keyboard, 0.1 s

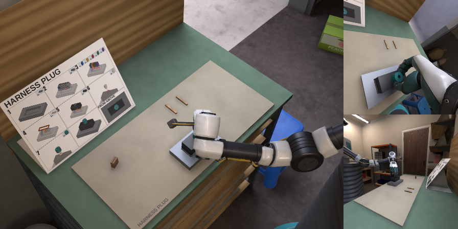R 102 1144 770, 1 100 -1, 5 1 100, 28, tips 16 25 125, 24 69 125, 6 67 125, -10 41 56, -22 42 51. Base. Camera 1247, 1 80 60, 100 -1 0

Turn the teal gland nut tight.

> w1 q11 z10 thumb 0 -1 0 ring 0 0 2 little 0 -1 3
